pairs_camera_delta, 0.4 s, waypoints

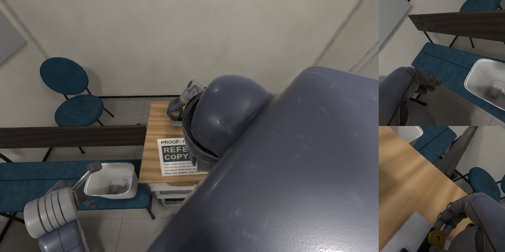R -81 -55 944, 0 59 81, -100 7 -5, 21, tips 15 30 124, 24 67 125, 6 65 125, -10 40 64, -21 39 58. L -353 230 502, 0 59 81, 88 38 -28, 96, tips 15 12 123, 21 -106 124, 4 -106 125, -13 -107 122, -28 -104 102. Base. Head -62 54. Camera 771, 0 -59 -81

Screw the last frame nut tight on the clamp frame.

R: position x=+0 y=+0 z=+0 rotation rx=-0.1 ry=+24.5 rz=+33.6 grip=-16 thumb thumb_x=+1 thumb_y=+6 thumb_z=-1 index index_x=+0 index_y=-2 index_z=-1 middle middle_x=+0 middle_y=-3 middle_z=-1 ring ring_x=+0 ring_y=+0 ring_z=-5 little little_x=+0 little_y=+0 little_z=-3 | L: position x=+0 y=+0 z=+0 | base forward=+0 left=+0 turn_left=+0.0 | head pan=+0.1 tilt=+0.0
